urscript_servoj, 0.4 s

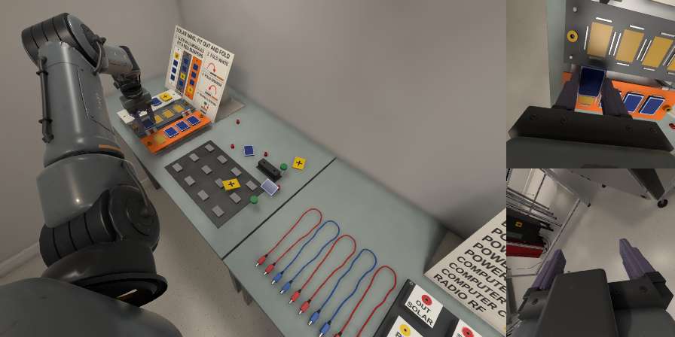R joints -55 56 -92 135 -72 -93 13, -416 -257 949, -78 -20 -59, 15 86 -49, 94. L joints 19 113 -96 60 -22 51 5, 6 872 876, 0 0 -100, 91 42 0, 39. Torso joints 336. Base. Head 72 52. Camera 184 71 1463, 20 59 -78, 95 -32 0
servoj([-0.9537, 0.9769, -1.6054, 2.3617, -1.2593, -1.6261, 0.2193]) # right
rq_move(0) # right
servoj([0.3272, 1.9751, -1.6737, 1.0441, -0.3772, 0.8848, 0.0909]) # left
rq_move(148) # left
set_torso([0.336])
set_base([0.000, 0.000, 0.0000])
set_head([1.2479, 0.9018])

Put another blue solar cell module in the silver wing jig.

servoj([-0.9524, 0.9816, -1.6045, 2.3657, -1.2598, -1.6251, 0.2199]) # right
servoj([0.3268, 1.9773, -1.6699, 1.0522, -0.3783, 0.8798, 0.0913]) # left
rq_move(155) # left
set_base([-0.017, 0.040, -0.0017])
